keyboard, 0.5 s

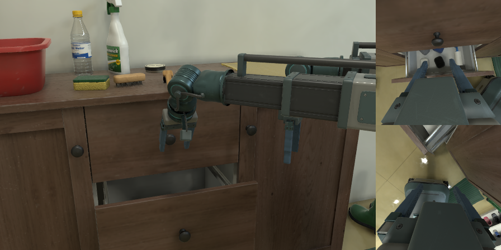R 286 410 933, 0 100 0, 48 0 88, 80. L -43 371 909, -15 84 53, 96 0 27, 57. Camera 1038, -1 33 95, 100 2 0

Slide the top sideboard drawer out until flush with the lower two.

R> a1 L> a9 r1 w41 i1 x7
